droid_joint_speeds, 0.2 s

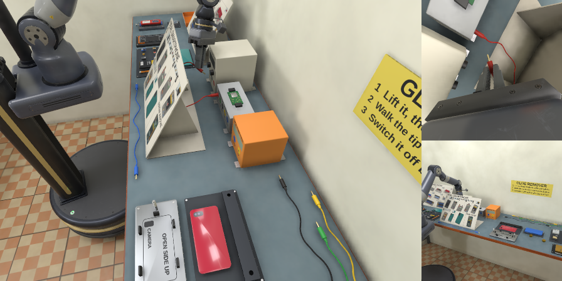R joints 19 51 66 -18 76 44, 519 -232 136, -28 -23 -93, -79 -50 36, 10. Torso joints 513. Base. Camera 193 -971 602, 31 60 -74, 89 -45 0

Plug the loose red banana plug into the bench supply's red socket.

[0.00, 0.00, 0.00, 0.00, 0.00, 0.00, 1.00, 0.000, 0.022, 0.077, -0.01]
